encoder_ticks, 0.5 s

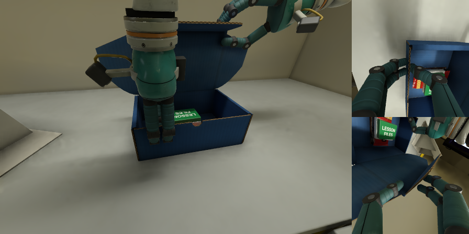R joints 103 85 -110 99 11 40 40, 520 -199 1055, 30 88 -37, -44 47 76, 34, tips 0 -23 145, 12 33 148, -12 22 147. L joints 131 21 -123 102 -71 41 91, 405 -28 892, 13 0 -99, 99 1 13, 0, tips 0 4 143, 12 -12 145, -12 -12 146. Torso joints 474. Base. Head -11 31. Camera 196 -18 1049, 84 -17 -52, -20 -98 0
3218,3019,792,3170,2171,2502,2501,34,0,-23,145,12,33,148,-12,22,147,3535,2292,651,3214,1246,2509,3086,0,0,4,143,12,-12,145,-12,-12,146,474,0,0,2048,1918,2406

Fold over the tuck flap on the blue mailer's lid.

3507,2961,519,3252,1845,2405,3003,24,0,-27,145,12,22,146,-12,27,147,3537,2294,652,3214,1247,2511,3085,0,0,-6,138,12,-5,143,-12,-4,143,474,0,0,2048,1920,2406
